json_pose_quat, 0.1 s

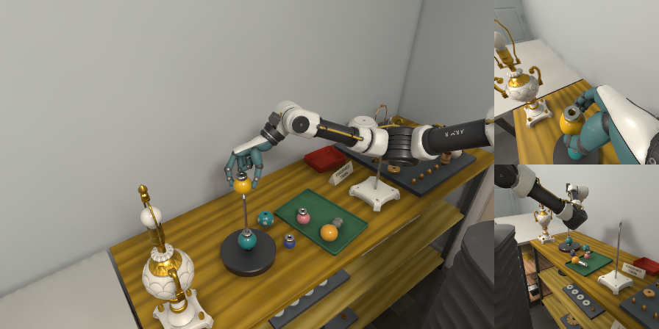R 560 -420 293, 21 56 -80, 93 -36 -1, 43, tips 15 16 124, 24 74 125, 6 73 125, -10 42 56, -22 42 51. Base. Camera 578 289 855, -4 -82 -58, -99 9 -6
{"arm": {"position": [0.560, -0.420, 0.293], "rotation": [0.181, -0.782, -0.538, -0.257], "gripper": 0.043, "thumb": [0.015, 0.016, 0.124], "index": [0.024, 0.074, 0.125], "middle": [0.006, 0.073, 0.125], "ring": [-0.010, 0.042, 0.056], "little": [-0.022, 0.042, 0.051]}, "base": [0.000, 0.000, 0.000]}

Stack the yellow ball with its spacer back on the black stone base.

{"arm": {"position": [0.560, -0.420, 0.291], "rotation": [0.180, -0.782, -0.538, -0.258], "gripper": 0.028, "thumb": [0.017, 0.043, 0.118], "index": [0.022, 0.059, 0.122], "middle": [0.006, 0.060, 0.121], "ring": [-0.010, 0.043, 0.056], "little": [-0.021, 0.042, 0.051]}}
